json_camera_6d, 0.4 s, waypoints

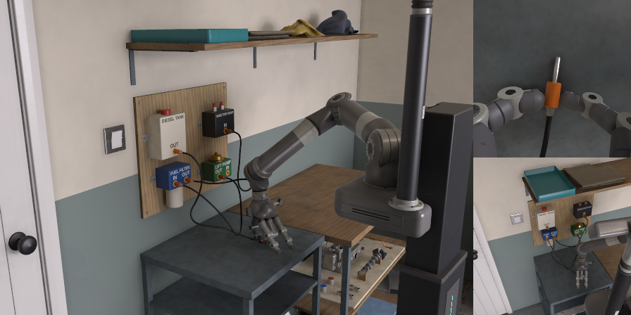R 104 320 1835, 10 98 16, 53 9 -84, 15, tips 0 -21 158, 30 125 157, 0 18 160, -30 124 158. Camera 1600, -1 -97 -26
{"arm": {"position": [0.104, 0.320, 1.835], "rotation": [0.842, -0.168, 0.513, 0.531, 0.089, -0.843], "gripper": 0.015, "thumb": [0.000, -0.021, 0.158], "index": [0.030, 0.125, 0.157], "middle": [0.000, 0.018, 0.160], "ring": [-0.030, 0.124, 0.158]}}

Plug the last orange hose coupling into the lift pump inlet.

{"arm": {"position": [0.104, 0.320, 1.835], "rotation": [0.842, -0.168, 0.513, 0.531, 0.089, -0.843], "gripper": 0.000, "thumb": [0.000, -0.005, 0.149], "index": [0.030, 0.118, 0.162], "middle": [0.000, -0.008, 0.143], "ring": [-0.030, 0.118, 0.162]}}
